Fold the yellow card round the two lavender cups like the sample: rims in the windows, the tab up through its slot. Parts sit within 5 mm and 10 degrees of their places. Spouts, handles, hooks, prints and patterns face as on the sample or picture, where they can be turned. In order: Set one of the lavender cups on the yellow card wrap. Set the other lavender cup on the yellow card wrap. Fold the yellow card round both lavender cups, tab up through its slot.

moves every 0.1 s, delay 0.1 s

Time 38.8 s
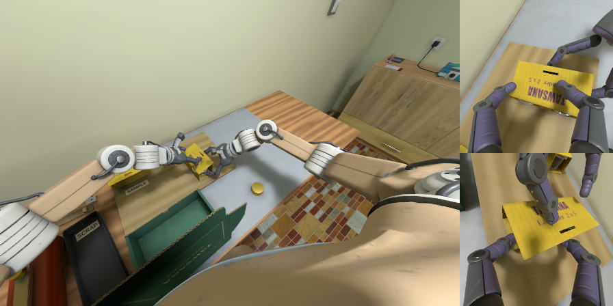C549 R473638353427568503474468591070t500459645i500544646e567586316 L458626357529571565586511449069t500543646i500457647e410570263

R501507496503497500500
R500507495504495500500t500484500 L499501498
R500507495504494500500t500483500 Le500497502
R500507494504494500500t500482500
R500508495504496499500 L499502498t500501500
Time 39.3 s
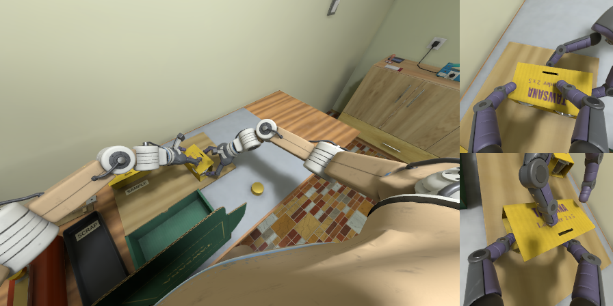C549 R473638352425566501470465589072t500457646i500545646e567585317 L458626357530570565585511449069t500543646i500457647e410569263

L499502498
R501508495503498499500t500483499
Ri500499501 Lt500501500
Rt500482499
Lt500501500
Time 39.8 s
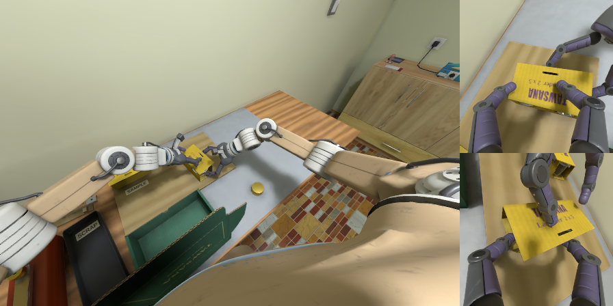C549 R473637352425566500469464588073t500456646i500545647e566585317 L458626356530570564586510449069t500543646i500457647e409569263

Ri500499500
hold
hold
R500510496501496497500 L500503499
R499510496499494497500 L500504499t500501501
R499510495500494497500
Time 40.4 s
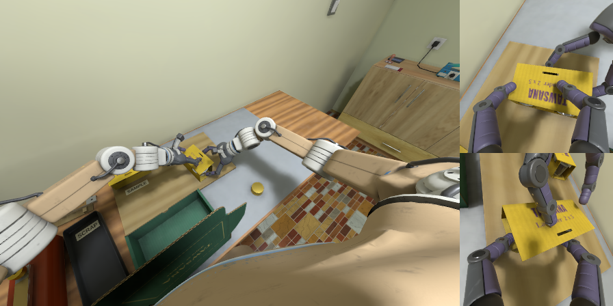C549 R472637353425567498467466588074t500455646i500545647e565584318 L458626357530570565586510449069t500543645i500457647e409569263

Rt500485499 Lt500501501
Rt500486499i500499500
hold
Rt500487499
Ri500498500
Rt500488500
hold
Rt500489500 Lt500500501
R500510496501496498500i500497501 L500503499
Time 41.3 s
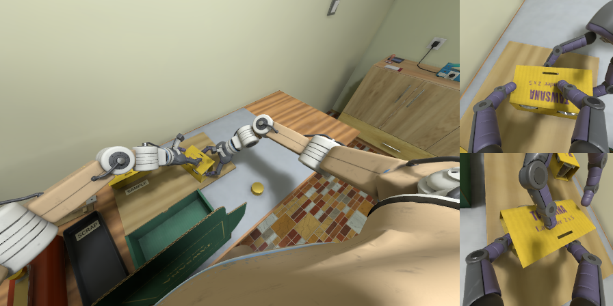C549 R472638352426567494464468587075t500454645i500545646e563582320 L458627357530570564586510449070t500544646i500457647e409569263

R499510497500493497500t500489500 L500504499t500499500
Rt500490500
Rt500491501
L500504499
Ri500496501
hold
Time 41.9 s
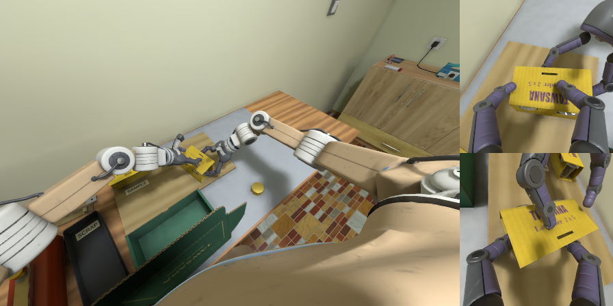C549 R471638353428568490460471587075t500454646i500546647e558579322 L458627357531570564585510449069t500543646i500457647e409570263

Rt500492500
Ri500495500
Lt500501501
L500504499500499502500
Rt500493501 L499502496500495502500
L499499493500490502500e501514492
Rt500494501i500494500 L499497492501488502500e504519490
L499496492501489501500e505517491
R502509497502501499500 L500496494e503509495
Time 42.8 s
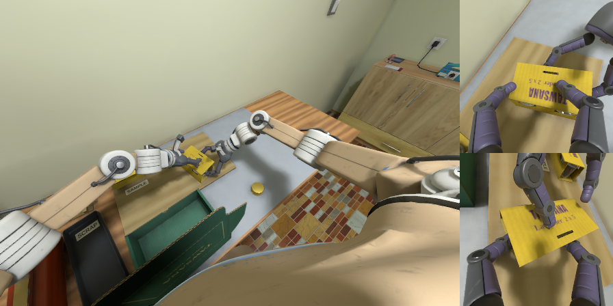C549 R472638352428568489459471586071t500455646i500543647e558578322 L457626354521571568591511461070t500544647i500457647e410576259

R502509497501503498500 L500498497500498501500
R502509497502503498500i500499499 L500499499500499501500t500500499
Rt500493500 Lt500500499
Ri500501500
Ri500502500
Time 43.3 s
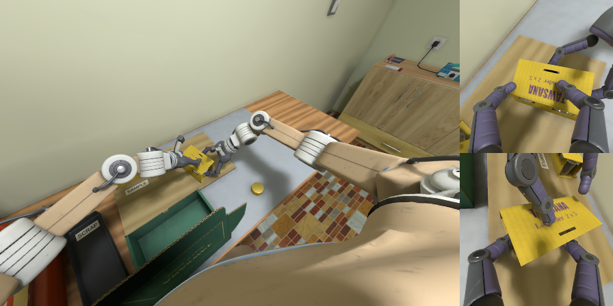C549 R472638352429569490461473588068t500456646i500541646e559579322 L457626353518571568593511465070t500544646i500457647e410576259

hold
R501508498i500502500
Rt500492501
Ri500503501
R501508498503500500500t500492501
R502508497504502500500
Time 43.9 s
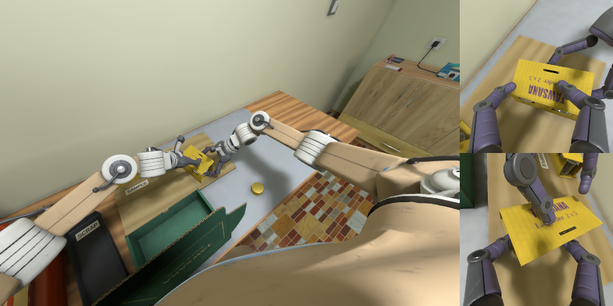C549 R472638352429569490461473588072t500456646i500544647e559579322 L457626353518571569593511465070t500544646i500457647e410576259

R503508497504504501500i500501500
R503508497504503500500 L500502499
L500505499
R501508497504499500500t500491500 Le503505498
R500508497504497501500i500499499
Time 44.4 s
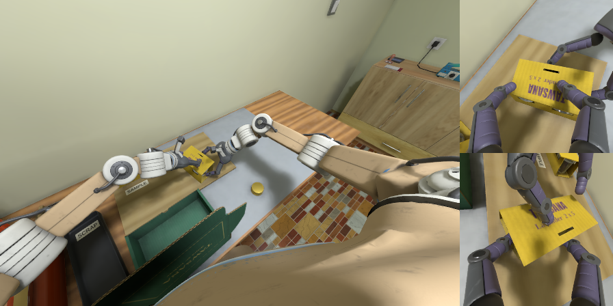C549 R472638352428569494465471589073t500456646i500546647e562581320 L457627353518571569593511465070t500544646i500457647e411578259

R500508497504495501500
R500508497505495500500
R500507496505495500500i500499500 L499501498t500500501
R500507496505495500500 L499502498e502504498
R500507497505496500500 L499503498e503504498
